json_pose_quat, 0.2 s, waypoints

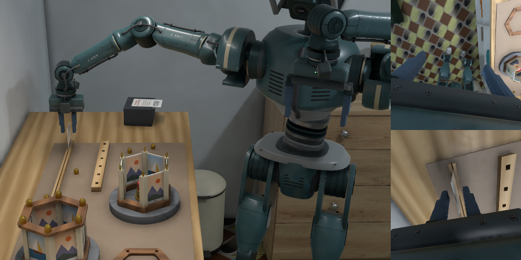R 138 -776 90, 0 0 -100, -43 90 -1, 28. L 486 113 439, 0 0 -100, 0 -100 0, 110. Base. Camera 1663 298 934, -84 -33 -42, -38 93 2
{"right": {"position": [0.138, -0.776, 0.090], "rotation": [0.001, -0.220, 0.975, -0.002], "gripper": 0.028}, "left": {"position": [0.486, 0.113, 0.439], "rotation": [0.000, 1.000, 0.000, 0.001], "gripper": 0.110}, "base": [0.000, 0.000, 0.000]}

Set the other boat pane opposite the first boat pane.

{"right": {"rotation": [-0.002, -0.216, 0.976, 0.001]}, "base": [0.000, 0.000, 0.001]}
